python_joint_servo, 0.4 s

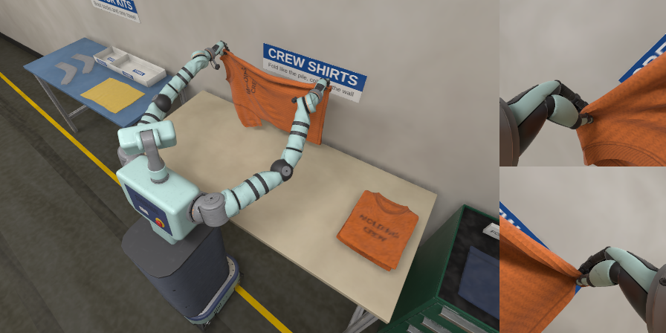R joints 87 43 -25 51 44 -46 33, 787 -295 530, 76 0 -64, 64 -1 76, 1, tips 8 39 104, 17 52 104, 3 54 107. L joints 95 43 -44 39 54 -35 31, 808 283 528, 76 -1 -65, -65 1 -76, 0, tips 11 -29 105, 18 -40 105, 3 -42 107. Torso joints 275. Base. Camera -291 -684 1317, 50 39 -77, 58 -81 -3
right.servo_j([1.512, 0.754, -0.441, 0.894, 0.769, -0.800, 0.573])
right.gripper.move(0.001)
right.move_thumb(0.008, 0.039, 0.104)
right.move_index(0.017, 0.052, 0.104)
right.move_middle(0.003, 0.054, 0.107)
left.servo_j([1.662, 0.755, -0.763, 0.674, 0.937, -0.605, 0.548])
left.gripper.move(0.000)
left.move_thumb(0.011, -0.029, 0.105)
left.move_index(0.018, -0.040, 0.105)
left.move_middle(0.003, -0.042, 0.107)
torso.move(0.275)
base.move(0.000, 0.000, 0.000)

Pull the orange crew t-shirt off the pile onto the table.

right.servo_j([1.510, 0.755, -0.441, 0.897, 0.764, -0.799, 0.578])
right.gripper.move(0.000)
right.move_thumb(0.016, 0.069, 0.087)
right.move_index(0.016, 0.037, 0.097)
right.move_middle(0.003, 0.040, 0.100)
left.servo_j([1.664, 0.754, -0.764, 0.672, 0.931, -0.602, 0.552])
left.gripper.move(0.001)
left.move_thumb(0.017, -0.063, 0.088)
left.move_index(0.015, -0.020, 0.093)
left.move_middle(0.005, -0.030, 0.099)
